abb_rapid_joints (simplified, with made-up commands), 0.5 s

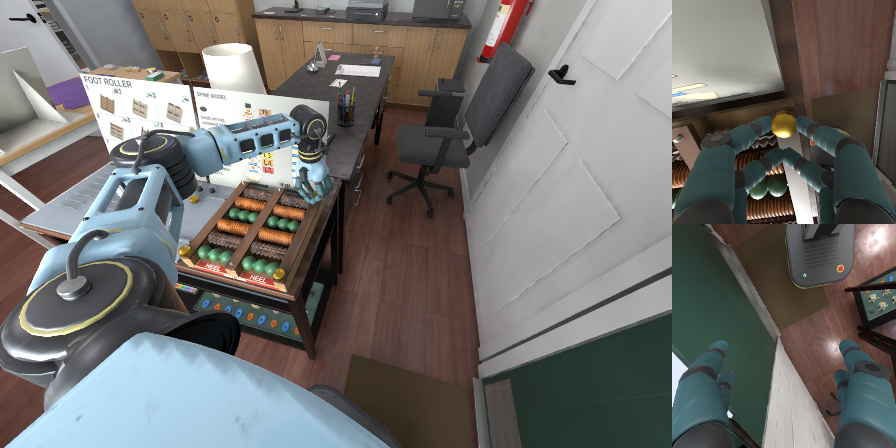R joints 122 84 -91 132 113 -110 -29, 316 -301 263, 0 0 -100, 16 99 0, 112, tips 19 -66 131, 19 66 131, -19 66 131, -19 -66 131. L joints 80 61 -85 81 -94 86 -63, 523 384 72, -1 0 -100, 12 -99 0, 20, tips 19 18 130, 19 -18 131, -19 -7 127, -19 5 127. Torso joints 613. Base. Head 33 49. Camera 119 43 550, 55 36 -75, 55 -84 0
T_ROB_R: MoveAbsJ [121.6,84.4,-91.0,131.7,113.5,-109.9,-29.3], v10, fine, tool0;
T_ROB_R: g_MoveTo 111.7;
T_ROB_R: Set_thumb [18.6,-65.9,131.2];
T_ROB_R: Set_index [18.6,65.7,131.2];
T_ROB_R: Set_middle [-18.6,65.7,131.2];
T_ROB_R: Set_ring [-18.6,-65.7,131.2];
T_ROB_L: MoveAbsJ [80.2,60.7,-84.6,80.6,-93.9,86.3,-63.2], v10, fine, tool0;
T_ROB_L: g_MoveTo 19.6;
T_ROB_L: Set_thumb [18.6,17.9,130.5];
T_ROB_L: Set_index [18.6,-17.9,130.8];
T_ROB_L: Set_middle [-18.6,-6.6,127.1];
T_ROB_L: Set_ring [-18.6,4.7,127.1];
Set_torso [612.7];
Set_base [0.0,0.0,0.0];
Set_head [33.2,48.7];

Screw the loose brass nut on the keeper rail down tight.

T_ROB_R: MoveAbsJ [121.6,84.4,-90.9,131.9,113.5,-109.9,-29.3], v10, fine, tool0;
T_ROB_L: MoveAbsJ [83.2,53.6,-88.2,73.5,-100.8,93.2,-134.8], v60, fine, tool0;
T_ROB_L: g_MoveTo 4.2;
T_ROB_L: Set_thumb [18.6,4.4,125.4];
T_ROB_L: Set_index [18.6,2.6,122.4];
T_ROB_L: Set_middle [-18.6,1.9,123.1];
T_ROB_L: Set_ring [-18.6,-2.8,123.0];
Set_base [-0.1,0.1,0.0];
